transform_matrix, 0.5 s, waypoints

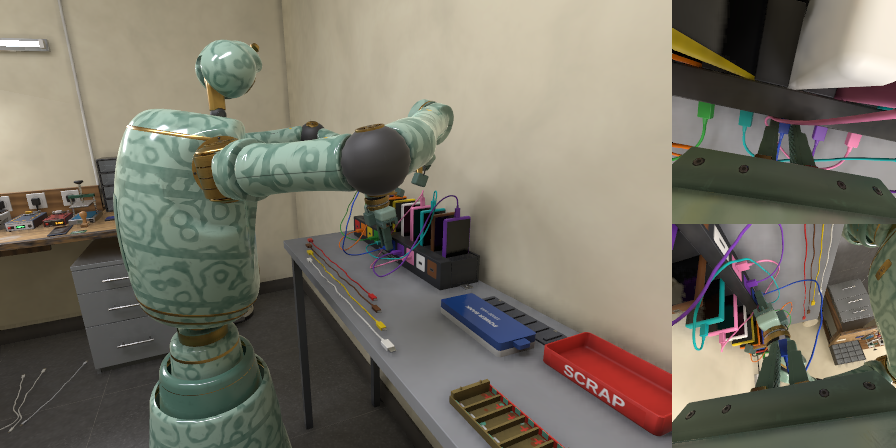R 473 -159 257, 0 74 -67, -100 0 0, 11. L 530 -27 51, 21 0 -98, 0 -100 0, 15. Base. Camera 35 -956 406, 33 91 -26, 93 -35 -4
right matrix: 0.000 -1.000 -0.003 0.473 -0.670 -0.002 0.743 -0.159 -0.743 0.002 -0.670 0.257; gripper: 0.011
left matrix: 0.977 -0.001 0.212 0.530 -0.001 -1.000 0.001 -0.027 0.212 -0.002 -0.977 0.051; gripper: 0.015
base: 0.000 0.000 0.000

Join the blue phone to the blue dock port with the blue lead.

right matrix: -0.003 -1.000 -0.005 0.475 -0.669 -0.002 0.743 -0.159 -0.743 0.005 -0.669 0.256; gripper: 0.000
left matrix: 0.981 0.000 0.196 0.531 -0.001 -1.000 0.001 -0.027 0.196 -0.001 -0.981 0.052; gripper: 0.000
